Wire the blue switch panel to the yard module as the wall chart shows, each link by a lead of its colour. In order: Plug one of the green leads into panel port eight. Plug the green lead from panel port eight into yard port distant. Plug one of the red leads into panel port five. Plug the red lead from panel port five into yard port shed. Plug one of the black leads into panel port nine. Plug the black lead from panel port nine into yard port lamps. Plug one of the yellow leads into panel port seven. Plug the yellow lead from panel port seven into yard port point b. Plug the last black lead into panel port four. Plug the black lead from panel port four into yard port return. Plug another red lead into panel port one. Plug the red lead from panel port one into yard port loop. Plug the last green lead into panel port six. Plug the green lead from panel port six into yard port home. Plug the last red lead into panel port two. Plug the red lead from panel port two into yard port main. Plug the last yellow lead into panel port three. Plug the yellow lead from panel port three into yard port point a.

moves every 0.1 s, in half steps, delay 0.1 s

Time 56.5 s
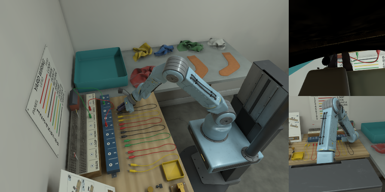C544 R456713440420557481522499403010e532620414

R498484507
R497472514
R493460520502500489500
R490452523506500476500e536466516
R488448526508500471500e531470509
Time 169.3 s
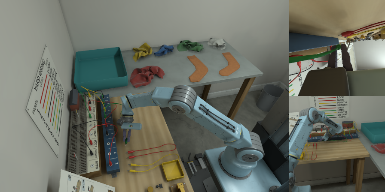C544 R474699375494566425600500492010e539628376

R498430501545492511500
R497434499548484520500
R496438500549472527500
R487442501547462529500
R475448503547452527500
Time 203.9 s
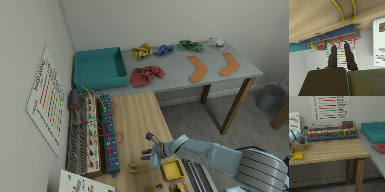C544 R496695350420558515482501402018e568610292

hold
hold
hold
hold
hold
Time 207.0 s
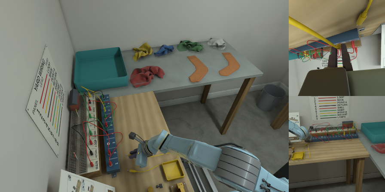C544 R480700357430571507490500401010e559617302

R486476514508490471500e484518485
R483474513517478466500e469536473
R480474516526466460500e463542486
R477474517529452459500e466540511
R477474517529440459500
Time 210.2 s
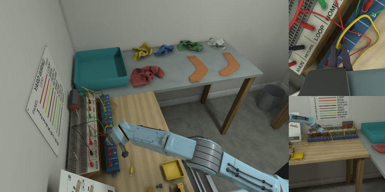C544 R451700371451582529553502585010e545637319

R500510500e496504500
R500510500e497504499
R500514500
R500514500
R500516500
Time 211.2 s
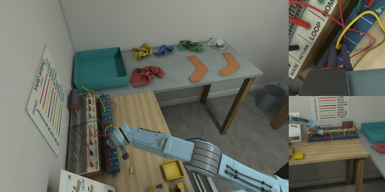C544 R452704371450582529553502585010e544638319

R501528502
R501532502
R501534502
R499504503499500498500
R499504503499500496500
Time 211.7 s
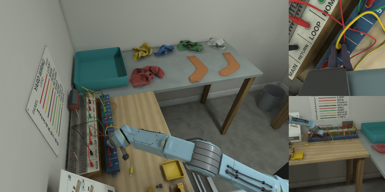C544 R451705371449580530553502585010e545638318

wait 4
R500500500
hold
hold
hold
R500500500500500500510
R500500500500500500507
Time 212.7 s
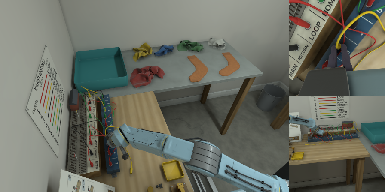C544 R451705371450581530553502585010e545638319

hold
hold
hold
R505492496499500498500
R512478491
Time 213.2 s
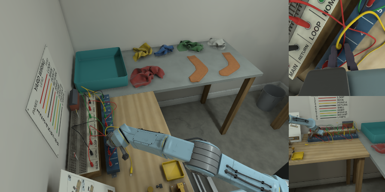C544 R452704371450582529553502585018e545638318

R523454483497500499500
R532434473
R539416466
R538414458496502500500
R540426446481506494500
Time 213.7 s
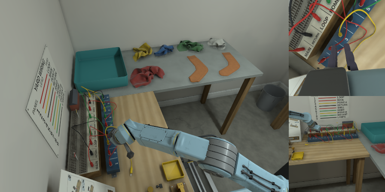C544 R459688365451582528553503585018e552626313

R542446435466512489500
R540470431456518485500
R535486429452524480500
R533496428456528474500
R535500423460534473500
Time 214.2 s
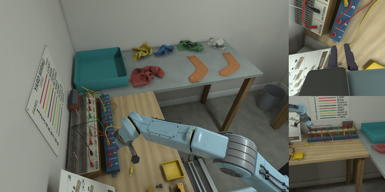C544 R471677345467594502570523568018e560617309

R540500414463540476500
R544500408466542479500
R546500406467544480500
R544500408466544483500
R541500416460540485500
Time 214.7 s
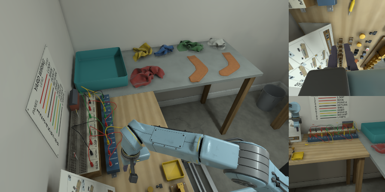C544 R482677321482596481593523528018e565612300

R537500422453536484500
R532502432452528480500
R530502437451522478500
R530500437452518475500
R530502437453512477500
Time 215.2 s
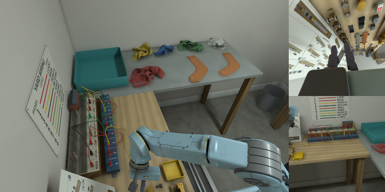C544 R491677304489585448599511497018e569609301

R530508433453506484500e496504506
R528522434456502491500e494506502
R521554443463500497500e478518504
R511576462473498502500
R501568480484500502500
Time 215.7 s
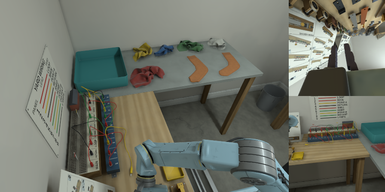C544 R498687286494559419600499492018e564613303

R498544494
R500520500
R500506500
R500500500
hold
B500499500
B501493500
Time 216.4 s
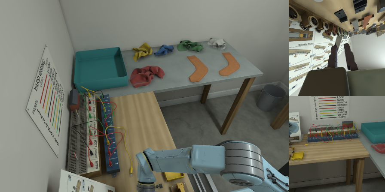C544 R498692286494556418600499492018e561615303

B501483500
B500471500
B501460500
B502451500
B502444500
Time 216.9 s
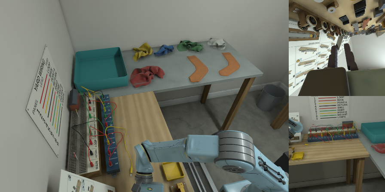C544 R495692297494556418600499492018e559615314

B502440499
B502437499
B502437500
B502439500
B502443500
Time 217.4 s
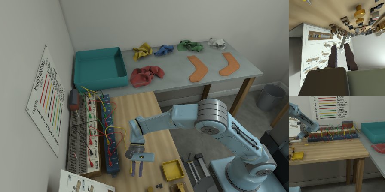C544 R486692332494556418600499492018e550615353

B502449500
B501457500
B501468500
B501478500
B500489500
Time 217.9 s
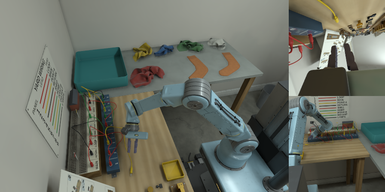C544 R481692354494556418600499492018e545615371

hold
hold
hold
hold
hold
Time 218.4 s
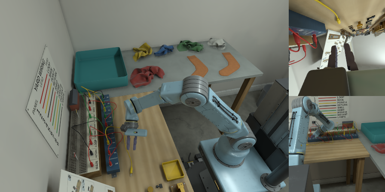C544 R481692356494556418600499492018e544615374

R501512491
R500524478
R500540466
R500550460
R501554457
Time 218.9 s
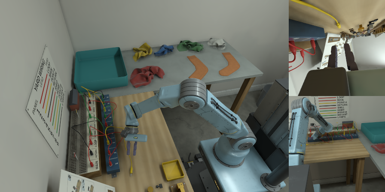C544 R481700350494556418600499492018e541618371

R501552457
R500548461
R499542468
R499528479
R500518489
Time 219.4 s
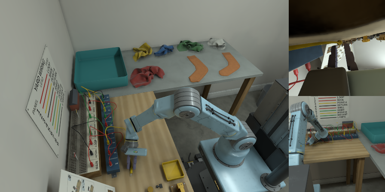C544 R481712341494556418600499492018e537624366

R500506496
R500502500500500500483
R500500500
hold
hold
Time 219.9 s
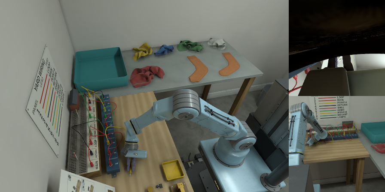C544 R481713340494556418600499491011e536625365

hold
hold
R500498500
R500484500
R500466500
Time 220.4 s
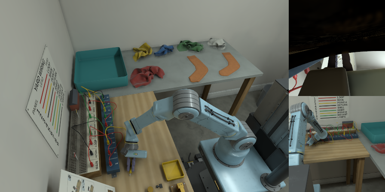C544 R481713340494556418600499491010e536625365

R500434500509500501500
R500410500517500500500
R499404498527500498500
R496408501534500500500
R495414504540494509500
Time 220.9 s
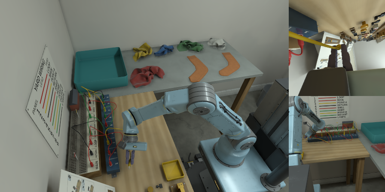C544 R480690340494571430600500492010e551611360

R489422511541486519500
R475440524543478522500
R461456538544470526500
R454476547542462527500
R448490550541456523500
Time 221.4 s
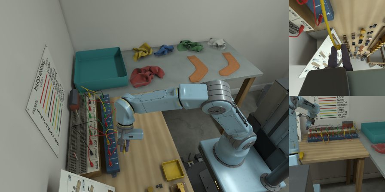C544 R474676347489590457597519515010e557607357

R444498555538450520500
R442498561535444519500
R439496566527440520500
R437498566520438520500
R436500569519438521500
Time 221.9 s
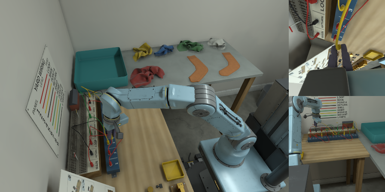C544 R459674363486597480571524566010e547614361

R437498566517438521500
R437498566515440529500
R439498566513444534500
R442496562517446539500
R444500560520450542500e495506536
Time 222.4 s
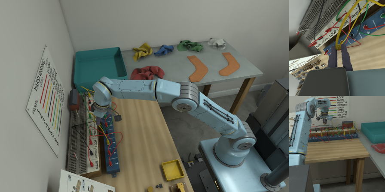C544 R442674381471594483518523596010e537623374

R443508558523454543500e498508533
R446524555522464541500
R455558539518476532500
R467580521512486521500
R482572505506494511500
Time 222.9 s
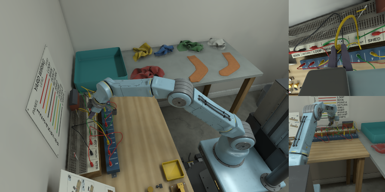C544 R427685395445582486478502598010e533628385

R494546500
R499520498
hold
hold
hold
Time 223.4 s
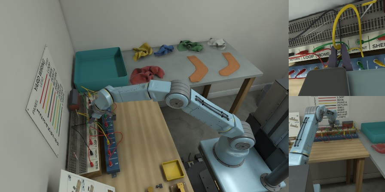C544 R426691395444582487478501598010e532630386

hold
hold
hold
R501500497
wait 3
R502500493500498500500
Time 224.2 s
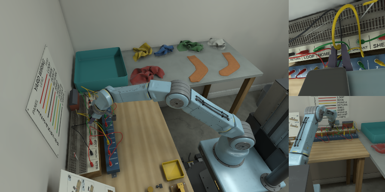C544 R426691395444582487478501598010e532630385

R504500483
R504502477
R504504477
R504508488502500499500
R501510497
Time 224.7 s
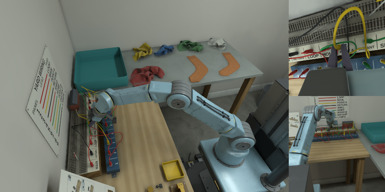C544 R427692390444582487477500597010e533628383

R498508505
R496506512
R496500519
R495500521
R496500519
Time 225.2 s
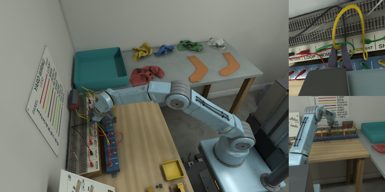C544 R427693394444582487477500597010e532630385

R498500511
R500500504
R499500503
hold
R500500500
hold
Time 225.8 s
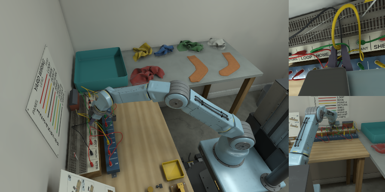C544 R426693395444582487477500597010e532631386

R502500499498500501500
R502500499496500501500
R500504500
R500508500
R500510500
R500510500
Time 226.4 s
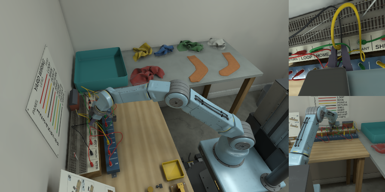C544 R426694395444581485477502597010e532631387

R500512500
R500512500
R500514500
R500514500
R500516500
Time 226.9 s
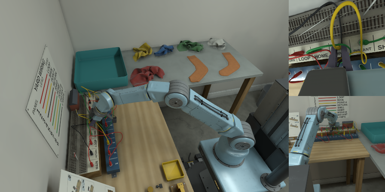C544 R426696395443581485477501597010e532631387

R500518500
R500520500
R500520500
R500522500
R500526500
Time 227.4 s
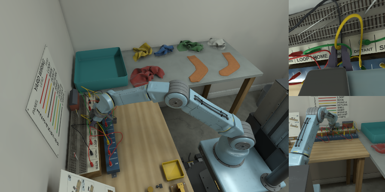C544 R426697395442580486477501597010e531632387

R500532500
R500534500
R498502501499500498500
R500502500499500496500
hold
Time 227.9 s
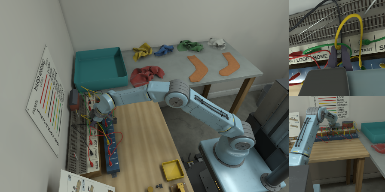C544 R426697395442580485477501597010e532631388

hold
hold
hold
R500504500501500497510
R502504499501500497507
hold
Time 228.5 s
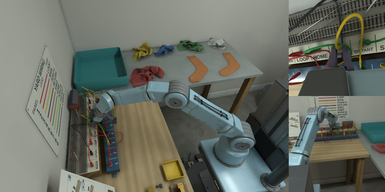C544 R426698395443581486477501597018e531632387

hold
R500498500
R506490500
R515476501
R525458503
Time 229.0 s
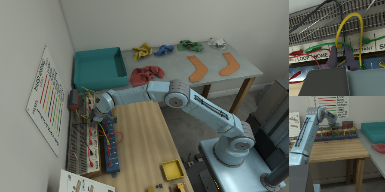C544 R428695395443581486477501597018e533629387

R530440506
R530422506
R530414506
R537416507
R549422511
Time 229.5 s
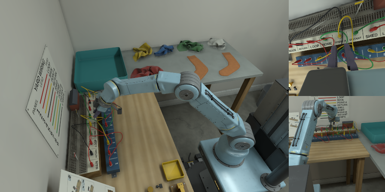C544 R435678396443581486477501597018e541620386

R567442518
R581464521499500498500
R588478522
R589486522
R592488523
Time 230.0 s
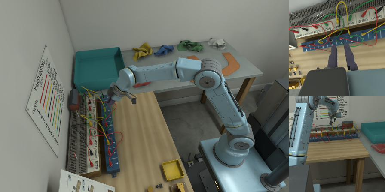C544 R456666401444581486477502597018e558605387

R584490519
R561494513
R536498510
R515500505
hold
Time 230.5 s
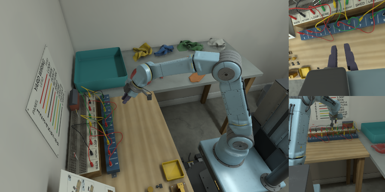C544 R472664405444581486477501597018e574597388

hold
hold
hold
hold
hold
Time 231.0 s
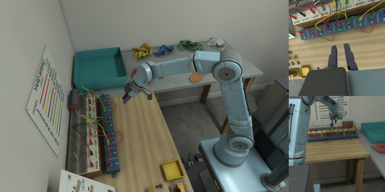C544 R472664405444582485477502597018e574597388

hold
hold
hold
hold
hold
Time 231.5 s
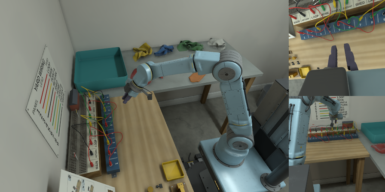C544 R472664405444582485477502597018e574597388

done
